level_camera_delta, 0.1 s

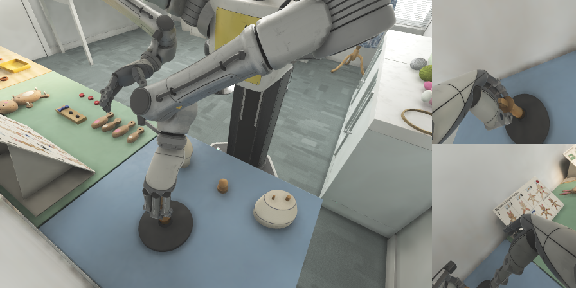R -228 350 529, 15 43 -89, -99 7 -14, 104, tips 9 -10 133, 25 112 135, 7 113 135, -11 113 131. L -108 483 303, 1 100 0, 19 0 98, 34, tips 15 -26 133, 25 -77 135, 6 -76 135, -11 -72 131. Base. Camera 602, 4 68 73, 100 -5 0

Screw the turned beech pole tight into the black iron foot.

R500500499500500500500 L499500500501549501485t501477493i499515496m500506499 B500500500
